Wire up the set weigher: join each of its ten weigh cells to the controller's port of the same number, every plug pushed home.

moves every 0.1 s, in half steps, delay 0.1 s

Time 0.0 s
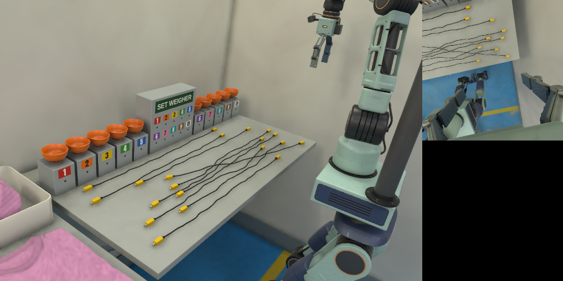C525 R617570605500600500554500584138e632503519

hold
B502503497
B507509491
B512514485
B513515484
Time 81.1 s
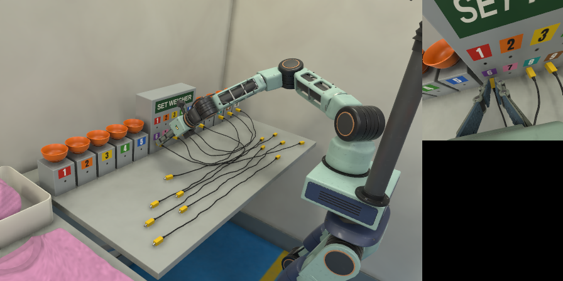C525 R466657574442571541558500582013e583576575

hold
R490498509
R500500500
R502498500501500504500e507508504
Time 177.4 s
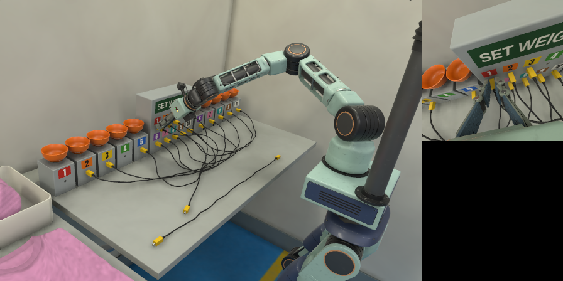C525 R466640574443572541559500581013e584562572

hold
R488500509
R497500503503500503500
R499500502
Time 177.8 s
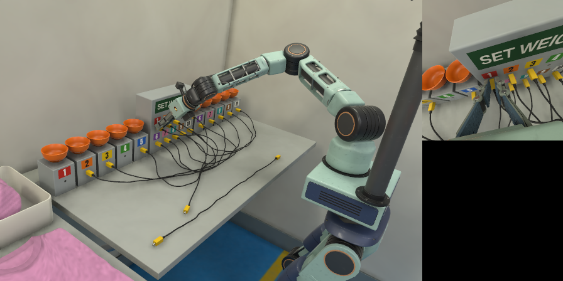C525 R465640574444572540558500581013e583561571

hold
hold
R497500503500500502515
hold
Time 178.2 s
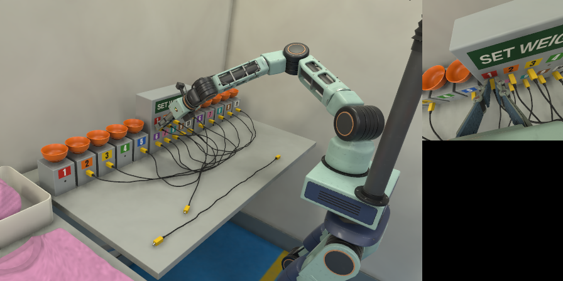C525 R465640574443572541558500581013e583561572

hold
hold
hold
hold
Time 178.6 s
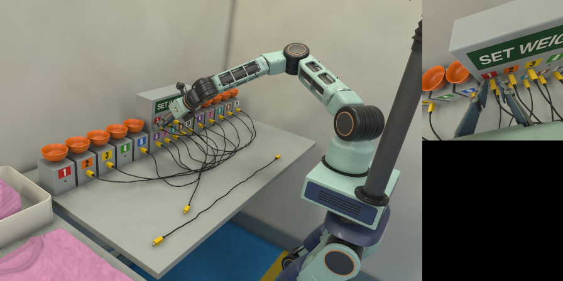C525 R465640575443571541558500581028e583561572

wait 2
R508490490
R519482479
R533482460502498500500
R537486445500494500500e521480501
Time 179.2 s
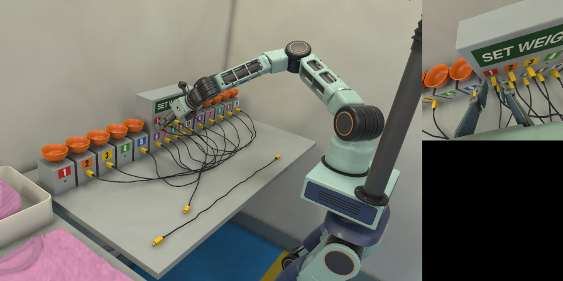C525 R468638571443571541558500581028e585559571

R538492432500482500500e531486507
R537498428500470500500e540488510
R534504431500464500500e542490512
R529506437498464499500e540494510
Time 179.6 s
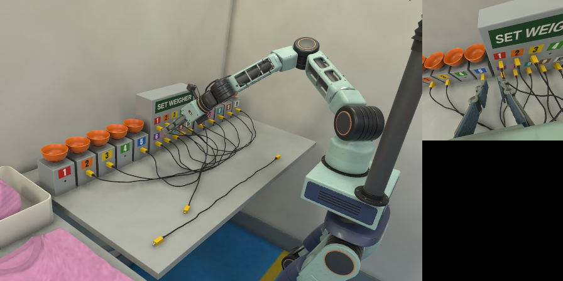C525 R476637557437570532545500590028e591556573

R524506442500464498500
R523508445500462500500
R521510447498462500500
R521510451498464500500
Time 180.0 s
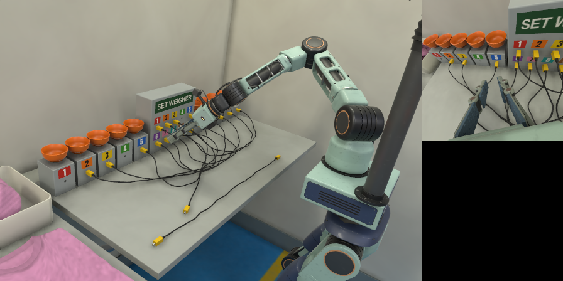C525 R481638544431571513518500598028e599554575

R519508452500464500500
R516510450500462500500
R515510453500462500500
R515510455500464498500
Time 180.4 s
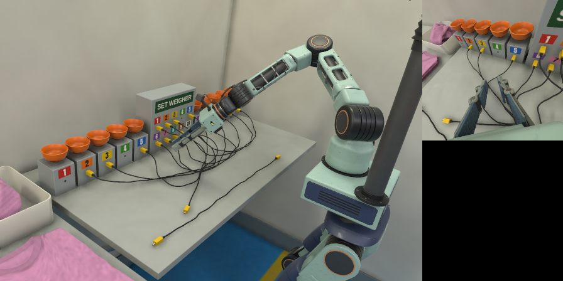C525 R486641532430571491487499599028e604551574

R517510452498464499500
R517512452498464500500
R517514452500464500500
R515514453500464500500
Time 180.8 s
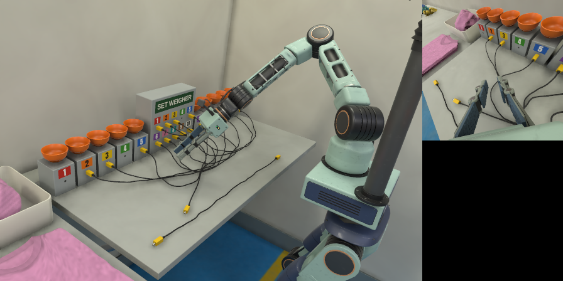C525 R489643524434571475465500593028e601543570

R512510451500464500500
R512508451500464500500
R516512448500462498500
R517516446500462498500
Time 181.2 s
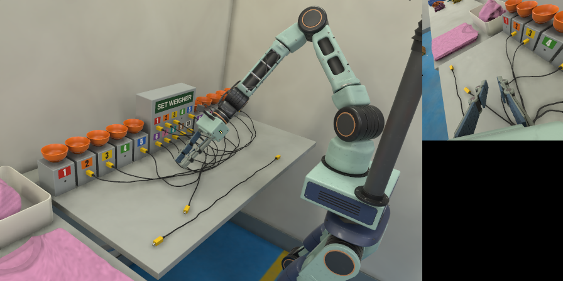C525 R492645513443570458440500580028e587528552

R519518444500464498500
R518520442500464500500
R519522435500464500500
R519526431500466500500
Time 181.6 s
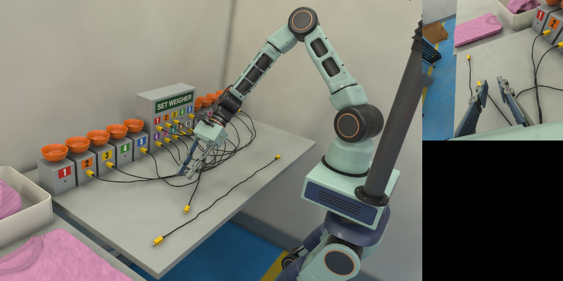C525 R495649501457570444421500561028e578529547

R519534435500474500500e465528499
R518538442500484500500e473532509
R514538459500492500500e479532514
R507532480e485528514
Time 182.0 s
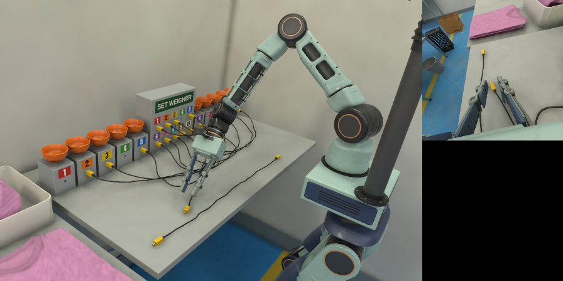C525 R499656487467571437412500547028e570534546

R502520491e492518510
Re499506504
hold
hold
R498516500
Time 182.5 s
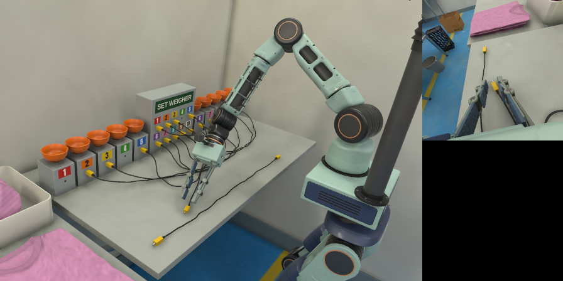C525 R500660486467571437411500546028e568539548

R498532500
R498532500
R500522500
R500514500
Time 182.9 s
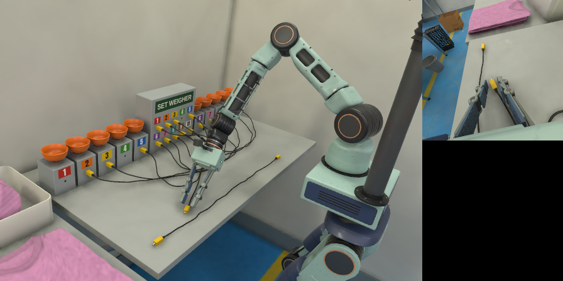C525 R499665486467571437411500546028e566543550

R500510500
R500506500
hold
hold
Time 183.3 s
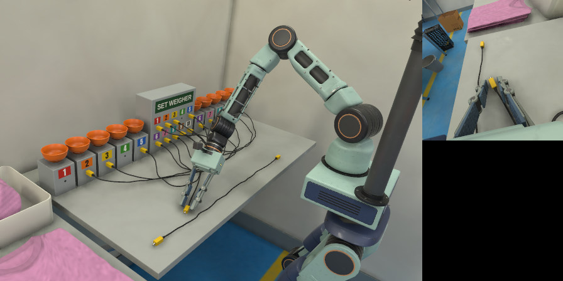C525 R499667486467571437411500546028e566545551

R500500500500500500472
hold
hold
hold
hold
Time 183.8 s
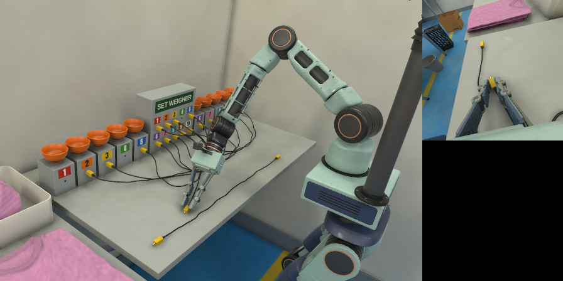C525 R499667486467571437411500546014e566545551

hold
hold
hold
R497486505
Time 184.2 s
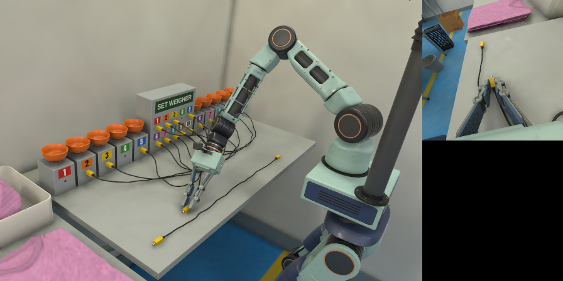C525 R499667486467571437411500546013e566545551

R493472512
R486456516500504500500
R476448519500510498500e518460483
R463446518498520499500e522466488
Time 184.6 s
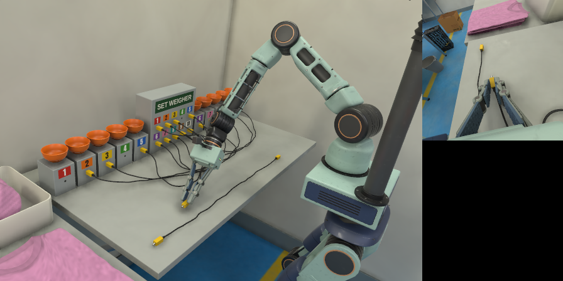C525 R498662488466570438412500547013e567540548

R449450517494530500500
R440462509494536500500
R439474503494538500500
R439486497494536500500
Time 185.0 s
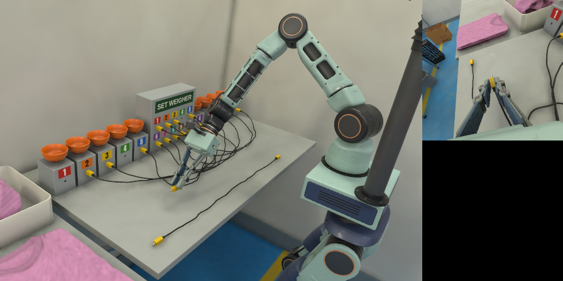C525 R488651491455569443423503564013e571534546

R443492494494536500500
R446498491496536499500e521606596
R449496493496536499500e524648609
R444492498494536501500e511654584
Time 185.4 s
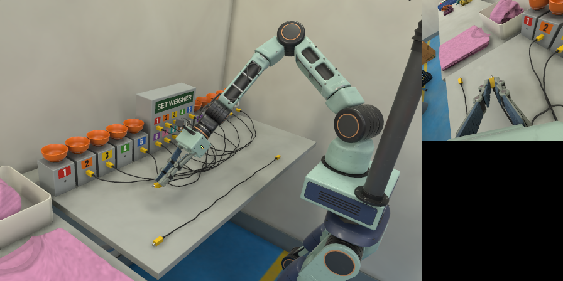C525 R476650489443568454443507582013e572545556

R445496496494536501500
R444500492494538500500
R446502491494538500500
R448504491494536501500
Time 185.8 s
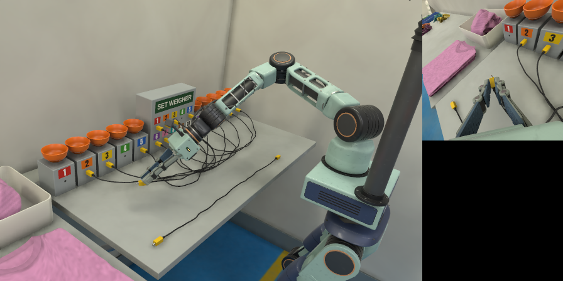C525 R464649488433567469467511594013e570572567

R448504489494536501500
R448506489496536499500
R448506489496536499500
R446508489496536499500
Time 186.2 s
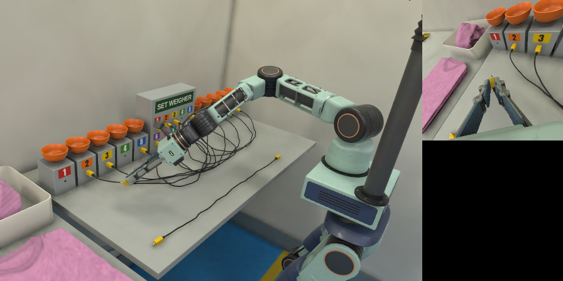C525 R452650486427566485494515599013e560583561

R446508489496536499500
R441506488496536499500
R442508490496536499500
R438508491494536500500
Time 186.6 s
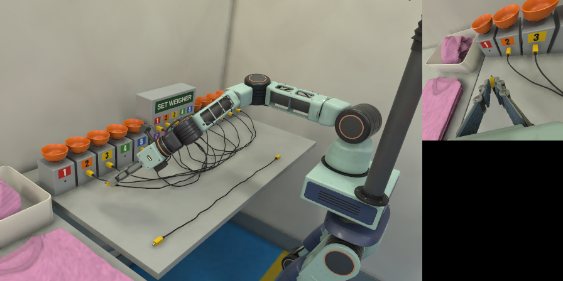C525 R439651484426567505524519595013e545589544

R432510493494536500500
R425512497496536499500
R422512501496532501500e458524399
R427514506498524500500e473526412
